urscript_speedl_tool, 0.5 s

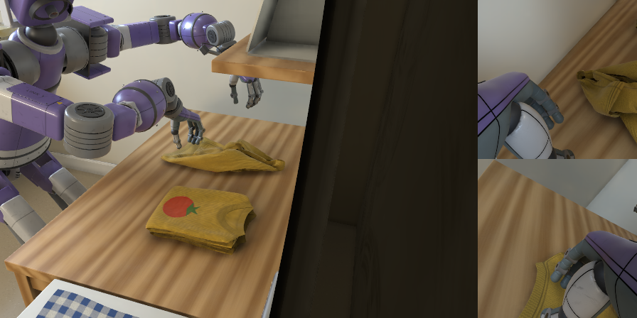R -150 557 1096, 0 100 0, 62 0 78, 36, tips 15 22 124, 21 72 125, 4 73 126, -13 73 122. L 26 450 1176, 0 100 0, -80 0 60, 36, tips 15 -21 124, 21 -72 125, 4 -73 125, -13 -73 122. Base. Camera 592, 2 49 87, 100 -3 0

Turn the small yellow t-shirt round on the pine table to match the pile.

speedl(in_tool([-0.001, 0.003, 0.036, -0.03, -0.01, 0.00]), a=5) # right
rq_move(159) # right
set_thumb([0.000, 0.000, 0.000]) # right
set_index([0.000, 0.000, 0.000]) # right
set_middle([0.000, 0.000, 0.000]) # right
set_ring([0.000, 0.000, 0.000]) # right
speedl(in_tool([0.000, 0.000, 0.000, 0.00, 0.00, 0.00]), a=5) # left
rq_move(157) # left
set_thumb([0.000, 0.000, 0.000]) # left
set_index([0.000, 0.000, 0.000]) # left
set_middle([0.000, 0.000, 0.000]) # left
set_ring([0.000, 0.000, 0.000]) # left
set_base([0.000, 0.000, 0.000])
